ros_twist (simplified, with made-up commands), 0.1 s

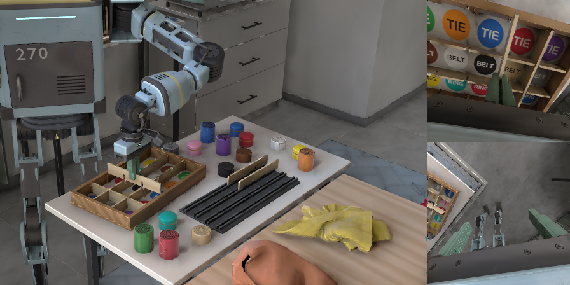R 385 -197 371, 0 0 -100, 0 -100 0, 110. L 419 209 73, 0 0 -100, 66 -75 0, 4. Base. Camera 2035 0 1025, -86 24 -46, 25 97 3

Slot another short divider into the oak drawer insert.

right_twist: {linear: {x: 0.000, y: 0.000, z: 0.000}, angular: {x: 0.00, y: 0.00, z: 0.00}}
right_gripper: {position: 0.110}
left_twist: {linear: {x: -0.001, y: 0.001, z: -0.031}, angular: {x: 0.00, y: 0.00, z: 0.00}}
left_gripper: {position: 0.000}
cmd_vel: {linear: {x: 0.000, y: 0.000}, angular: {z: 0.00}}
